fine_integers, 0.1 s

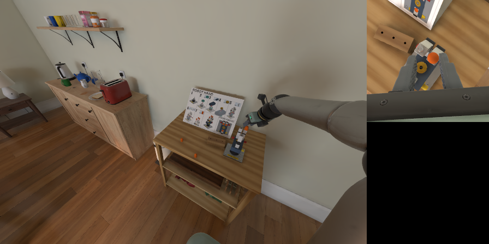R 647 144 1047, 39 32 -86, 64 -77 0, 31. Base. Camera 7 193 1486, 67 39 -63, 51 -86 0
64719,14409,104710,-27033,-9783,-7285,3114,0,0,0

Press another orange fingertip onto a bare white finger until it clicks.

62132,17172,105252,-27613,-8850,-7179,3113,-18,-1,1
